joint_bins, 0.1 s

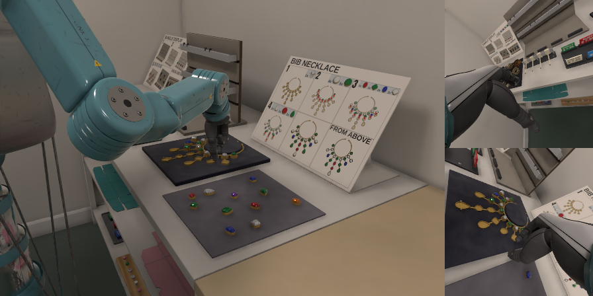R joints -9 41 5 106 46 -56 -8, 398 -385 64, 0 0 -100, 97 24 0, 13, tips 15 27 124, 16 67 125, 6 43 74. L joints 8 40 -1 143 32 -101 32, 372 283 238, 0 0 -100, -100 0 0, 96, tips 15 12 123, 21 -106 124, 4 -106 125. Torso joints 398. Base. Camera -297 -807 418, 80 47 -39, 51 -86 0

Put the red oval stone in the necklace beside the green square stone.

116 134 139 124 143 135 117 36 128 128 128 128 128 128 128 128 128 128 128 128 128 128 128 128 255 128 128 128 128 128 128 128 128 128 128 128 128 128
